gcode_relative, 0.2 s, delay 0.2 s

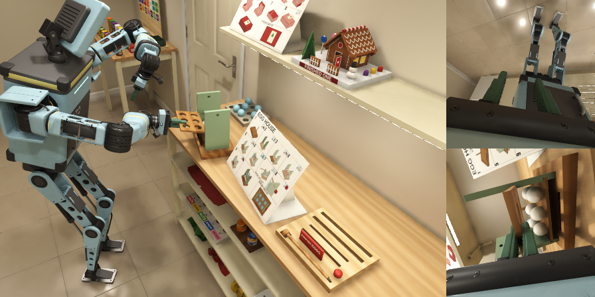R 555 44 158, 94 25 -22, -21 -5 -98, 9. L 296 193 227, -50 4 -87, 0 -100 -4, 48. Base. Camera 748 -1334 999, 0 81 -58, 100 1 1

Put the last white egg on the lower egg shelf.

T1 G91 G1 X1.5 Y0.6 Z-5.9 A0.5 B-3.2 C0.0 S0.0
